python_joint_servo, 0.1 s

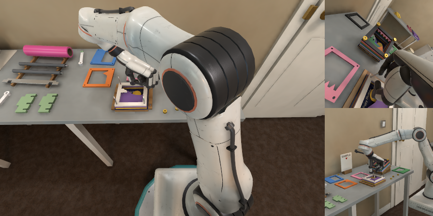R joints -40 19 89 -67 122 88, 491 230 832, -7 2 -100, 0 -100 -2, 10, tips 24 45 155, 25 88 156, 9 63 104, -14 57 92, -30 55 84. Torso joints 273. Base. Head 0 54. Camera 14 158 1329, 58 0 -81, 0 -100 0
arm.servo_j([-0.698, 0.334, 1.546, -1.171, 2.135, 1.541])
arm.gripper.move(0.010)
arm.move_thumb(0.024, 0.045, 0.155)
arm.move_index(0.025, 0.088, 0.156)
arm.move_middle(0.009, 0.063, 0.104)
arm.move_ring(-0.014, 0.057, 0.092)
arm.move_little(-0.030, 0.055, 0.084)
torso.move(0.273)
base.move(0.000, 0.000, 0.000)
head.move(-0.001, 0.949)

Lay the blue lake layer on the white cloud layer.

arm.servo_j([-0.701, 0.284, 1.519, -1.211, 2.188, 1.503])
arm.move_thumb(0.025, 0.044, 0.155)
arm.move_middle(0.009, 0.062, 0.105)
arm.move_ring(-0.014, 0.057, 0.094)
arm.move_little(-0.030, 0.056, 0.084)
